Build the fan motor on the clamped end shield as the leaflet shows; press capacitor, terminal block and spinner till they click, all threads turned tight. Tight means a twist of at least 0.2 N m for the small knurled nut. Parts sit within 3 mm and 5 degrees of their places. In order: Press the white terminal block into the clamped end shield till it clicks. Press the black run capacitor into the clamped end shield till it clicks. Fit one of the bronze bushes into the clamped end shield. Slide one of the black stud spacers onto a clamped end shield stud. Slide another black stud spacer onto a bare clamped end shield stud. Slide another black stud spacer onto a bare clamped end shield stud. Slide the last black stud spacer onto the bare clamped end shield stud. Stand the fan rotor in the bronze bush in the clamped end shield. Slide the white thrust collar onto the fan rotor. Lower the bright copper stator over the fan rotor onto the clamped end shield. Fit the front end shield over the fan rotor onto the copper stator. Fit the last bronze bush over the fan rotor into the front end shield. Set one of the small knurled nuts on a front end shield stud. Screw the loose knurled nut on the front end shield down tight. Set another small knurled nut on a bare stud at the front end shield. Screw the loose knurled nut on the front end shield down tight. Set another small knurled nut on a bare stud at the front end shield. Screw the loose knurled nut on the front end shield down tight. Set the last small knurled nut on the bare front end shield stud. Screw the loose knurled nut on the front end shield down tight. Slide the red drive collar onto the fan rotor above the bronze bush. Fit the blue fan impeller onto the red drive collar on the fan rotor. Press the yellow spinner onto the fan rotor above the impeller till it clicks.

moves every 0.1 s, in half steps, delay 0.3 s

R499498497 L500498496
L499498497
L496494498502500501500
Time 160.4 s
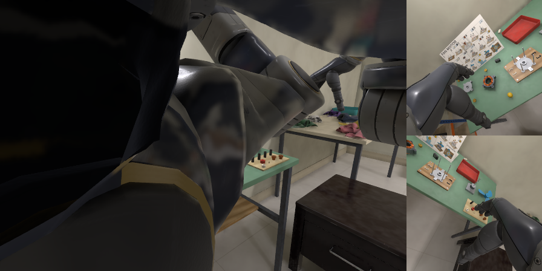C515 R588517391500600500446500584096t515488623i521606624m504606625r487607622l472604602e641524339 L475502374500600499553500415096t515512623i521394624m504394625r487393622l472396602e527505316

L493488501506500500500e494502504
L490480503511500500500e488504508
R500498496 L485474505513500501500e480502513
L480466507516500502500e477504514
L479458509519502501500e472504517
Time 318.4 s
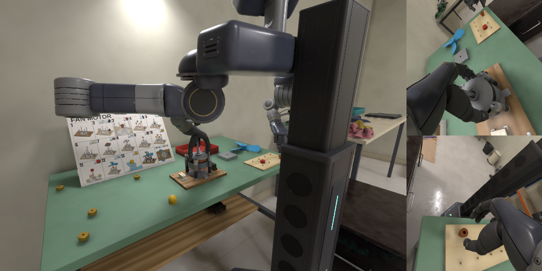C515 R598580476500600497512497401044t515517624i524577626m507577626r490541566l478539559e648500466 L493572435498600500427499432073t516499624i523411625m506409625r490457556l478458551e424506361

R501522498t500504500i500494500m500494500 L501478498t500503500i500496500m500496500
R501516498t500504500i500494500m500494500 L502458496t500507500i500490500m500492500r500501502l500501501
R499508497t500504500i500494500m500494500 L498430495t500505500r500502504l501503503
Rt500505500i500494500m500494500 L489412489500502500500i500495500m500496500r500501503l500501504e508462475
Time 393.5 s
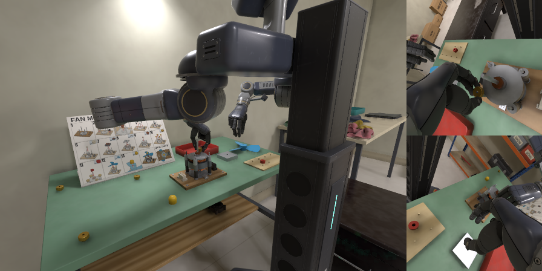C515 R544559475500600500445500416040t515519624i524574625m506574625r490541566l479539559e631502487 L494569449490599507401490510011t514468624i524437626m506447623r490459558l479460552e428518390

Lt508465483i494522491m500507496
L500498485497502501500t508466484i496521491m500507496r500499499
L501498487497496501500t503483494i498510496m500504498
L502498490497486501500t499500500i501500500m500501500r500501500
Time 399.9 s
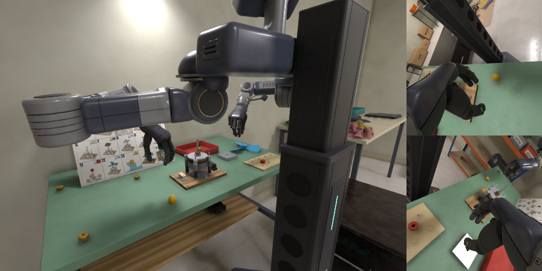C515 R544559475500600500445500416040t515519624i524574625m506574625r490541566l479539559e631502487 L457563398496600504404495526047t515484624i524422625m506422625r490460566l479461560e432514334

L441530422498502499500e532464463
L443530423496502498500e522458479
L444532421e517472485
L442532420498502499500e518490482
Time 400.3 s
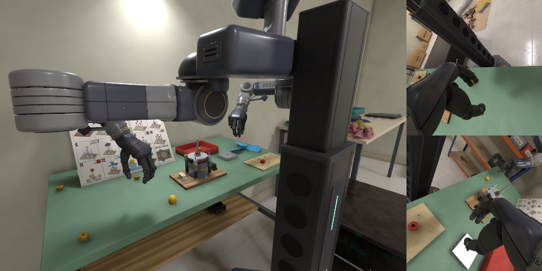C515 R544559475500600500445500416040t515519624i524574625m506574625r490541566l479539559e631503487 L444570381497600503404496527047t515484624i524422625m506422625r490460566l479461560e440505320

L442530420498502499500e516506483
L442530420e508510490
L448528427498502499500
L461522443
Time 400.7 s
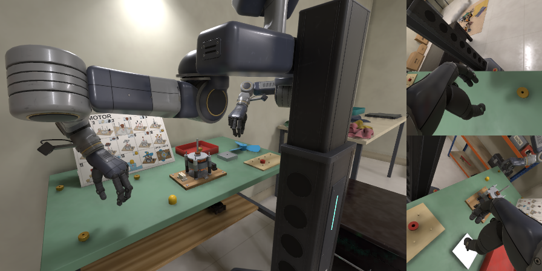C515 R544559475500600500445500416040t515519624i524574625m506574625r490541566l479539559e631502488 L431577363499600502404498528047t515484624i524422625m506422625r490460566l479461560e445500315

L474514463498500499500
L488506482
hold
hold
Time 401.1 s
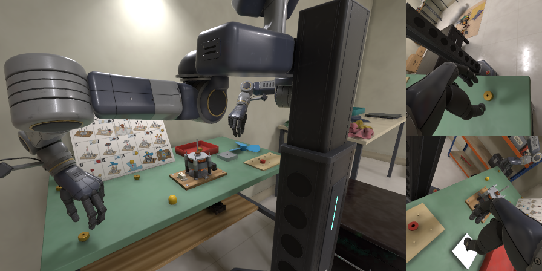C515 R544559475500600500445500416040t515519624i524574625m506574625r490541566l479539559e631502488 L421583349500600501404499529047t515484624i524422625m506422625r490460566l479461560e447503313

hold
hold
hold
L501498503
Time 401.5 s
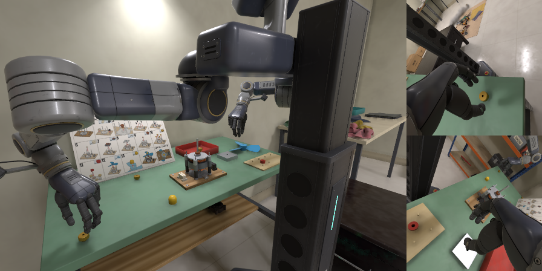C515 R544559475500600500445500416040t515519624i524574625m506574625r490541566l479539559e631502488 L420583348500600501404500529047t515484624i524422625m506422625r490460566l479461560e447503313

hold
hold
L503500499
hold
Le496492505
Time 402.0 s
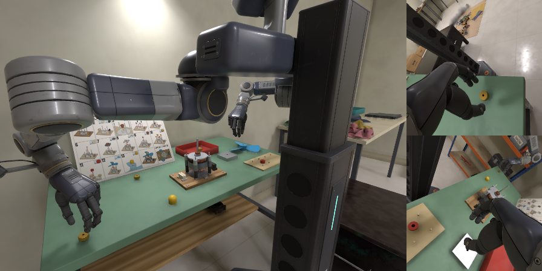C515 R544559475500600500445500416040t515519624i524574625m506574625r490541566l479539559e631502488 L420583348500600500404500529047t515484624i524422625m506422625r490460566l479461560e446503314

Le494478509
L502498501e493470512
L503500499t500496500i500504500m500504500e492470514
L503514499t500495500i500505500m500505500e491490511
L503528497i500505500m500505500e494512504
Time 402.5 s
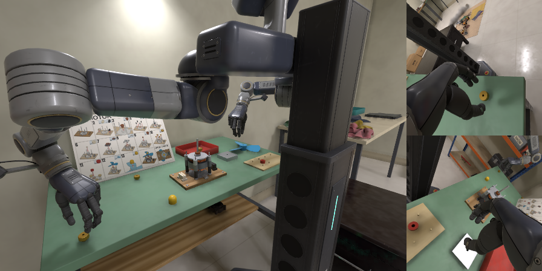C515 R544559475500600500445500416040t515519624i524574625m506574625r490541566l479539559e631502488 L420584348500600500404500529047t515484624i524422625m506422625r490460566l479461560e446501314

L503532497t500496500i500505500m500505500e491520505
L503528499t500496500i500505500m500505500
L502522501t500496500i500505500m500505500
L503516499t500496500i500505500m500505500
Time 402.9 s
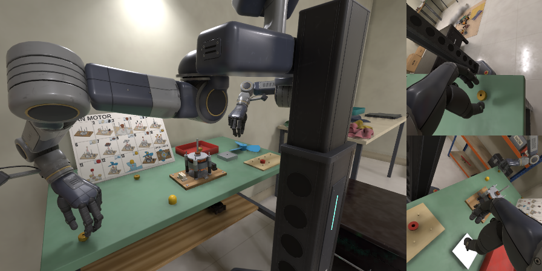C515 R544559475500600500445500416040t515519624i524574625m506574625r490541566l479539559e631502488 L420588348500600500404500529037t515479624i524427625m506427625r490460566l479461560e444499316

L503508499t500496500i500505500m500505500
Lt500495500i500505500m500505500
Lt499495500i500505500m500505500
Lt499495500i500505500m500505500
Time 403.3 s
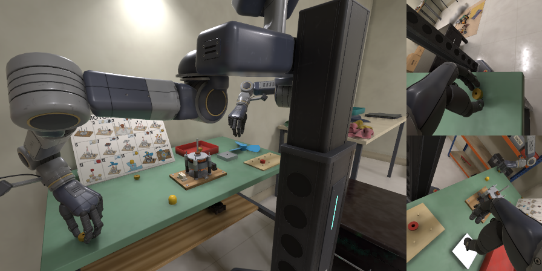C515 R544559475500600500445500416040t515519624i524574625m506574625r490541566l479539559e631502488 L420592348500600500404500529026t516475625i524434625m506433625r490460566l479461560e443502317

Lt500499500i499501500m500501500
Lt501495498i499502499m500502498l500500499
Lt501490497i499504499m500504498r500500497l500500498
L501496498t501487496i499505498m500506497l501500497
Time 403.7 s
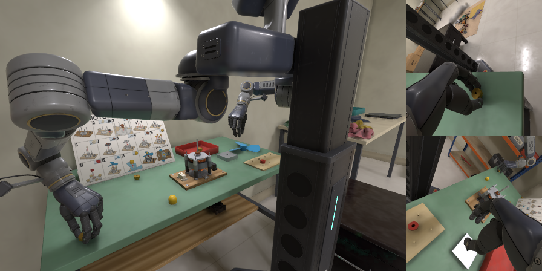C515 R544559475500600500445500416040t515519624i524574625m506574625r490541566l479539559e631502488 L420592348500600500404500529019t515472625i524438626m506438626r490460566l479461560e443502317

L501476498r500500497
L506452502i499506498r500500497l501499497
L519432516500496500500t501490498i499505499e512456496
L536424534500490500500t500492499i499504499m499505499r500500497l500500498e513450499
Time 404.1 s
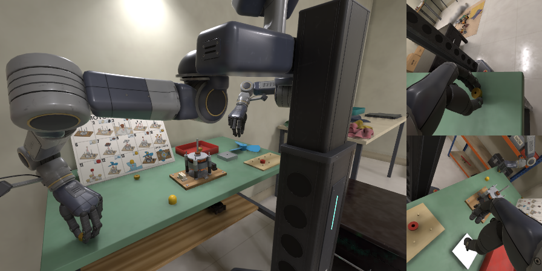C515 R544559475500600500445500416040t515519624i524574625m506574625r490541566l479539559e631502488 L420592348500600500404500529017t515470624i524438625m507438625r491460563l479461557e443502317

L554442552500482500500t500492498r500500497l500500498e514464497
L570464567500478500500t501491498l500500498e510480497
L574476573500476500500t501490497i500505499m500505498r499499498l500499498e504486502
L574478573501476498500t501489497
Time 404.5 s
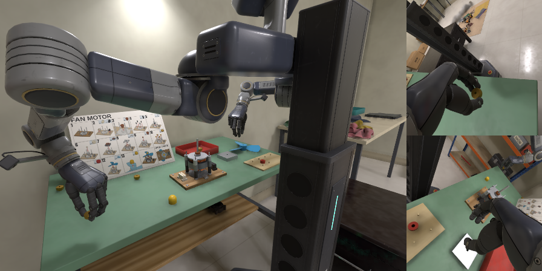C515 R544559475500600500445500416040t515519624i524574625m506574625r490541566l479539559e631502488 L425577353499600500403499524018t515471625i523438625m506438625r491460560l479460554e446494316

L574478573501476498500t501488496i499506498m500506497r500499499l500499499
L576478574500476500500t501488497r500499499l500499499
L576478574502476501500e492516503
L574476573503476499500r500499499e488512508
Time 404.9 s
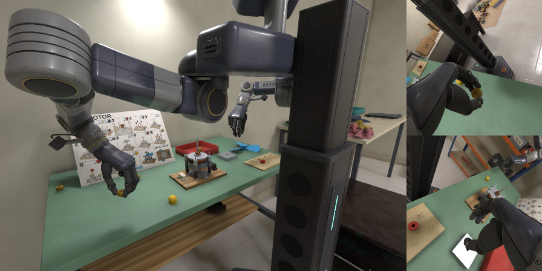C515 R544559475500600500445500416040t515519624i524574625m506574625r490541566l479539559e631502488 L441572369500600500400500507017t515470624i524438626m506438626r490459558l479459552e448490315

L574478573503476499500e484500517
L573478575503476499500e476518521
L573478575503476499500r499499499
L573478575503474499500
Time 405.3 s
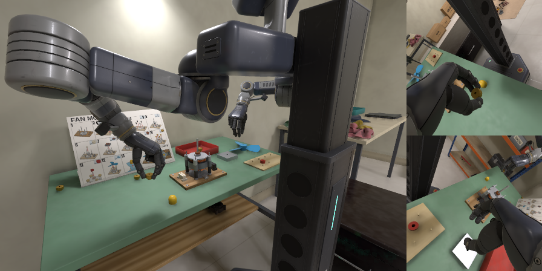C515 R544559475500600500445500416040t515519624i524574625m506574625r490541566l479539559e631502488 L457567386499600499401499489017t515471624i524439625m506438625r490458557l478458551e446491317

L573478575502474501500
L575476576502476501500e457508563
L575478576503476499500e454522572
L573478575503476499500e455518585
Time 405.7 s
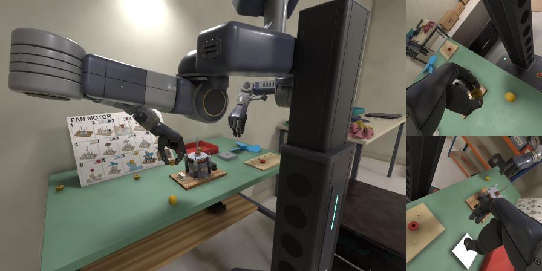C515 R544559475500600500445500416040t515519624i524574625m506574625r490541566l479539559e631502488 L473562402499600499404499471017t515471624i524439625m506438625r490458556l478458551e440493323

L573476575503476499500e458518599
L573480575503476499500e465518613
L571492574503476499500e471526620
L567506568503478499500e482518618
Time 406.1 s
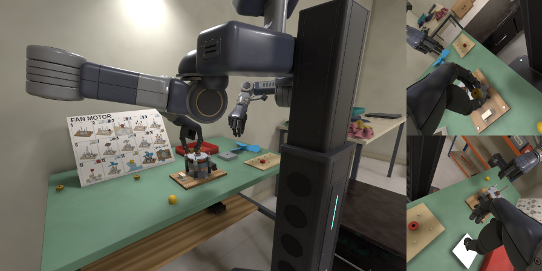C515 R544559475500600500445500416040t515519624i524574625m506574625r490541566l479539559e631502488 L489558418499600499411499454017t515471624i524439625m506438625r490458556l478458551e431494340

L545526544503486499500e496508585
L518538518503494499500e499510539
L505526504
L501508498
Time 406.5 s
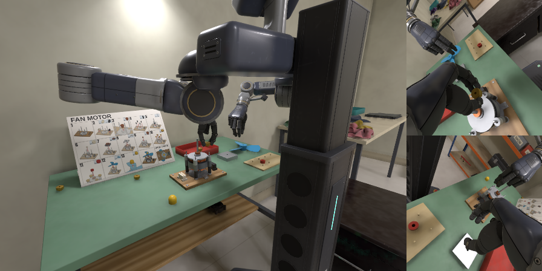C515 R544559475500600500445500416040t515519624i524574625m506574625r490541566l479539559e631502488 L504558433500600499420499441017t515471624i524439625m506438625r490458556l478458551e425497366

Lt500490497i500504499m500505498r500499500
Lt500492498i500503499m500504499
L500500500
L498504499501500498500
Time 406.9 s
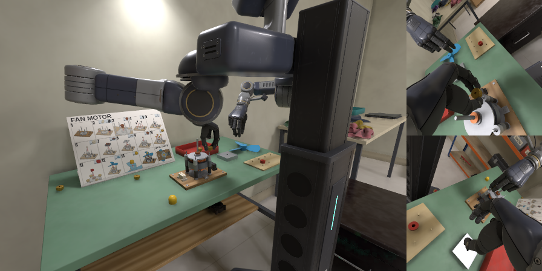C515 R544559475500600500445500416040t515519624i524574625m506574625r490541566l479539559e631502487 L505562434500600499420500439017t515471624i524439625m506438625r490458556l478458551e425499371

L497506497
L497506497501498498500
L499506497
L501508498
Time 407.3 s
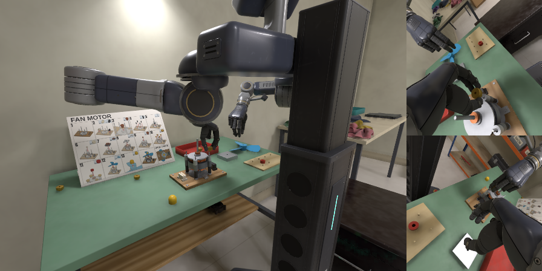C515 R544559475500600500445500416040t515519624i524574625m506574625r490541566l479539559e631502488 L505563435501600500420500439018t515471624i524438625m506438626r490457556l478458551e425499370

L501506498
hold
L501500498
hold
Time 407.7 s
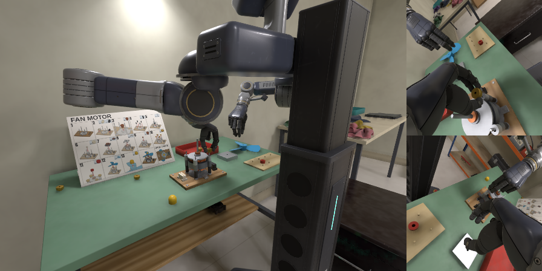C515 R544559475500600500445500416040t515519624i524574625m506574625r490541566l479539559e631502487 L504565434501600500421501439018t515471624i524438625m506438626r490457556l478458551e425501369

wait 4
L502500496
hold
hold
hold
L501504498t501489497i499505499m499507497
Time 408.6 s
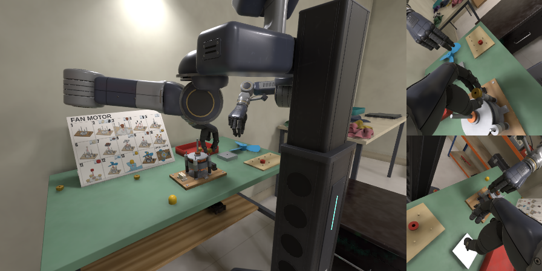C515 R544559475500600500445500416040t515519624i524574625m506574625r490541566l479539559e631502488 L504565434501600500421501439018t515471624i524438625m506438626r490457556l478458551e425501369

L501510498t501488497
L501512498t501487497i499506499
L501510498500506500500
L499506497500536500500e496558509
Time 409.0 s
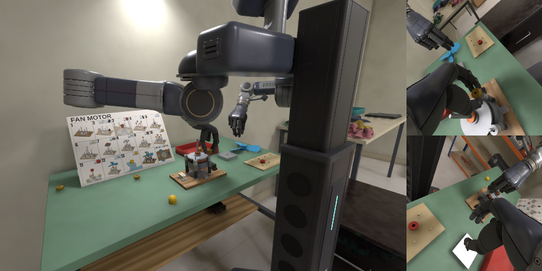C515 R544559475500600500445500416040t515519624i524574625m506574625r490541566l479539559e631502488 L504566434501600500421501439017t515471624i524439625m506438625r490457556l478458551e425501369

L500502500500566500500
L500502500500580500500t501486496i499506498m500507497
L501500498500578500500t501484495i498507497m500508497
L501500498500548500500t501482495i498508497m500509497
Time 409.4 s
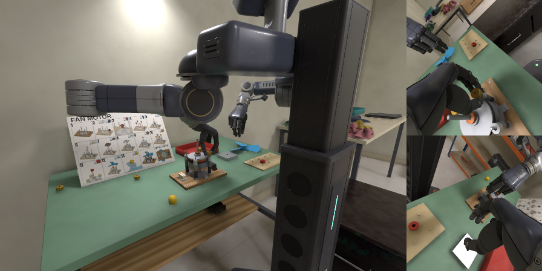C515 R544559475500600500445500416040t515519624i524574625m506574625r490541566l479539559e631502488 L504568434501600499411501454017t515470625i524439626m506438625r490457556l478458551e424507370

L501500498500516500500
hold
hold
L501500498500498500500t500489497i499505499m500505498
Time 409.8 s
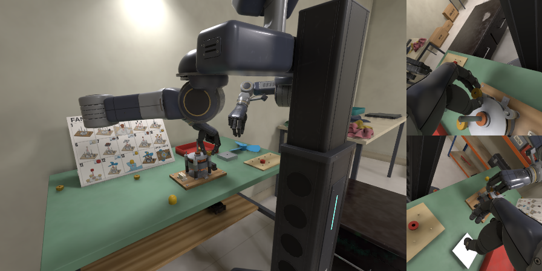C515 R544559475500600500445500416040t515519624i524574625m506574625r490541566l479539559e631502488 L504568434501600499400501497016t516470625i524439625m506439625r490457556l478458551e426516380

L501500498499492502500t500496499i500502499m500502499
L503496499503466510500t500501500i500499500m500499500e495466485
L504490500506438517500t500502500i500498500m500498500
L505488498506426517500t500503500i500497500m500497500e502400486
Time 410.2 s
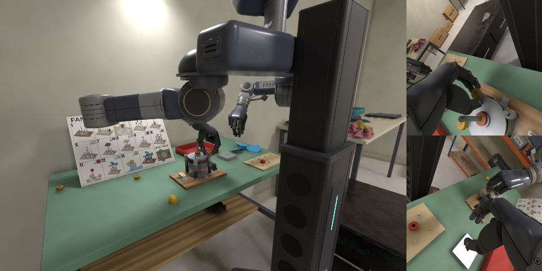C515 R544559475500600500445500416040t515519624i524574625m506574625r490541566l479539559e631502487 L504568434501600499400501496017t516471625i524439626m506439626r490457556l478458551e426516381

L505492498502428512500i500497500e509400499
L503496499500430504500e515422506
L503500499499430502500t500500499m500498500r500501502l500501501e506474513
L501506498499426502500t500499500r500500504l500502504e499544530
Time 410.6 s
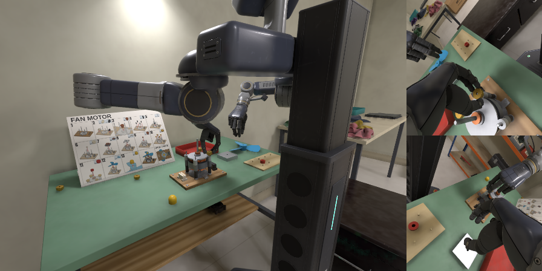C515 R544559475500600500445500416040t515519624i524574625m506574625r490541566l479539559e631502487 L504566434490599500412491453023t516474625i524436626m506436626r490457556l478458551e425503378

L499508502500422500500r500502505l500501503e494594541
L498506504503438499500r500501503l501501505e499588539
L500502500503468499500r500500502l501501504
L501500498r500500502l501501504
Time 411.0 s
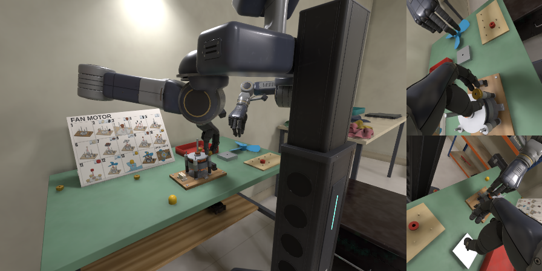C515 R544559475500600500445500416040t515519624i524574625m506574625r490541566l479539559e631502488 L505567434489599493450489414025t516474624i524434626m506433626r490458559l478460554e426497381

Lr500500502l500500502
Lt499498500r500500502
Lt499499500r500500502
Lt500498500i500505500m501505500r500501503
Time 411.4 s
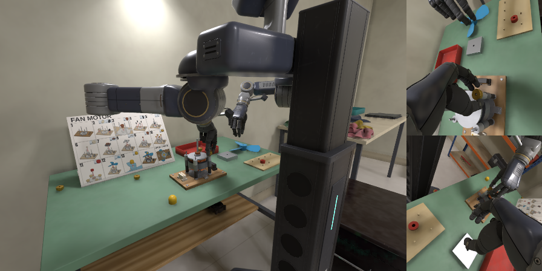C515 R544559475500600500445500416040t515519624i524574625m506574625r490541566l479539559e631502487 L505567435492599492469490405025t516474625i524434626m506433626r490459563l479461559e427509386

L501500498500502500500i500506500m501506500r500501502
L501500498499506502500i500506500m500506500
L499500497499506502500i500506499
L499500497500506500500t500496499i500502499m500502499
L500500496500506500500t500489497i499504498m500505497r500500499
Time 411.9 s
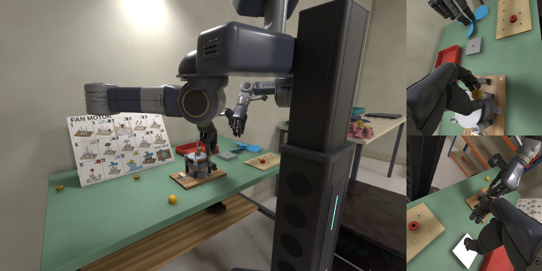C515 R544559475500600500445500416040t515519624i524574625m506574625r490541566l479539559e631502487 L505567435492599492468490406020t515473625i524439626m507438626r490460566l478461559e427509386

L502500496500510500500t501481494i498507497m500508496r500500497l501500497
L502500496500538500500t501478493i498510497m499511495e494476472
L502500496500566500500r500500497
L502498496500578500500t501480494i498510497r500500497l501499498
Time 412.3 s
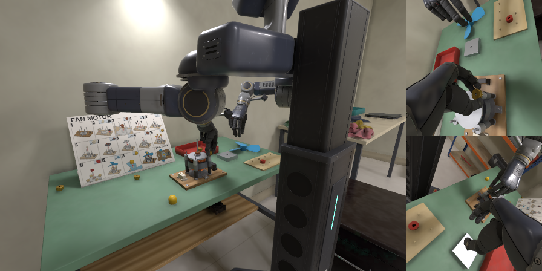C515 R544559475500600500445500416040t515519624i524574625m506574625r490541566l479539559e631502487 L505568435491599492463489408017t516471624i524440625m506438626r490460565l478461559e426508385

L502498496500582500500l501499498
L502498496501582498500r500500497l500500498e499540502
L499498497500588500500l500500498e503580519
L500500496500602500500t500480493r500499497l500500498
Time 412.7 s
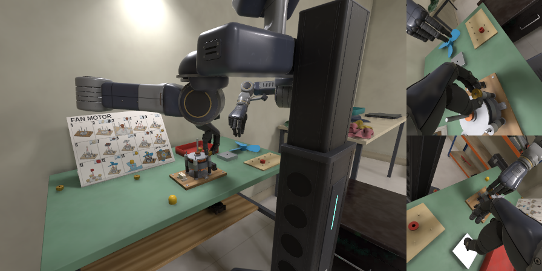C515 R544559475500600500445500416040t515519624i524574625m506574625r490541566l479539559e631502487 L505568434488599497424489436016t516470624i524441625m506439625r490460562l479460555e425505379

L500500496500614500500
L499500497502616501500r500499498l500499498
L499500497501616503500e531500588
L499500497499616502500t499480494r500499498e538478593
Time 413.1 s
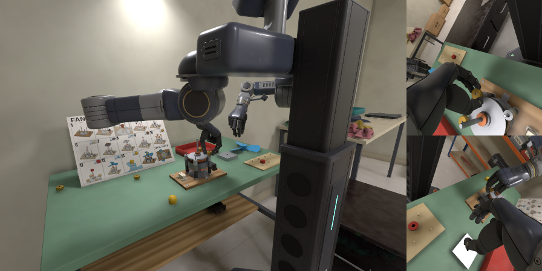C515 R544559475500600500445500416040t515519624i524574625m506574625r490541566l479539559e631502487 L505568434490599505401490501016t516470624i524440625m506439625r490459558l479460553e426517383

L499498497499594502500e535476574
L500498500499550502500
hold
hold
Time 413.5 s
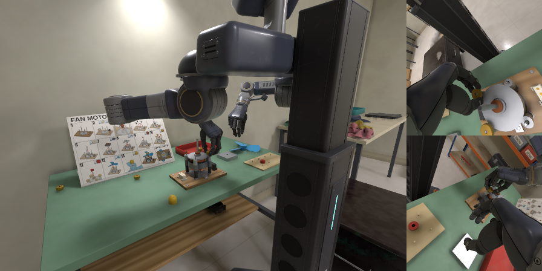C515 R544559475500600500445500416040t515519624i524574625m506574625r490541566l479539559e631502487 L504568434498599511435490576016t516471624i524440625m506439625r490458556l478459551e433518400

Lt498481493i498511496m500509496r499499500l500499500
Lt499489497i499506498m500505498r500499500
L501500498502496501500t500499500i500501500m500501500r501500500l500501500
L503496499502472501500t500501500i500499500m500499500r500501500l500501500
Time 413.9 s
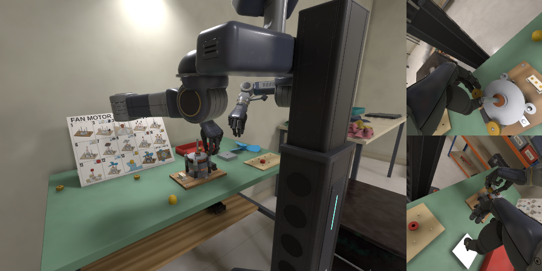C515 R544559475500600500445500416040t515519624i524574625m506574625r490541566l479539559e631502487 L504567434499599511446490583015t516470625i524440626m506439625r490458556l478459551e435516405

L503490499501428503500t500502500i500497500m500497500e473494450
L503488499501396503500t500503500i499496500m500496500e464490425
L503494499502386501500e466492415
L502498501501386498500m500498500
